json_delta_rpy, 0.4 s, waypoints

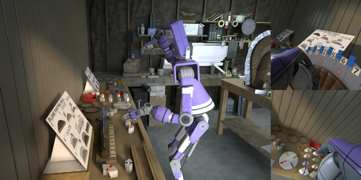R 338 -370 535, 1 1 -100, 100 0 1, 96, tips 15 -12 123, 21 106 124, 4 106 125, -13 107 122. L 496 321 150, 90 10 -42, -4 -95 -31, 5, tips 18 -32 107, 18 -59 108, 7 -45 63, -10 -43 55. Base. Camera 272 1591 737, 9 -96 -28, -100 -10 1

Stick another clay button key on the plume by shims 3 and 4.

{"right": {"position": {"x": 0.1, "y": 0.0, "z": -0.2}, "thumb": {"thumb_x": -0.1, "thumb_y": 0.0, "thumb_z": 0.0}}, "left": {"position": {"x": 27.8, "y": 81.3, "z": 4.8}, "rotation": {"roll": -16.0, "pitch": -5.3, "yaw": 17.8}, "grip": 0.00, "thumb": {"thumb_x": 0.0, "thumb_y": -2.3, "thumb_z": -2.3}, "index": {"index_x": 1.1, "index_y": 7.3, "index_z": -3.6}, "middle": {"middle_x": 0.0, "middle_y": -0.1, "middle_z": 0.0}, "ring": {"ring_x": 0.0, "ring_y": 0.0, "ring_z": -0.1}}, "base": {"forward": 0.0, "left": 0.1, "turn_left": 0.0}}
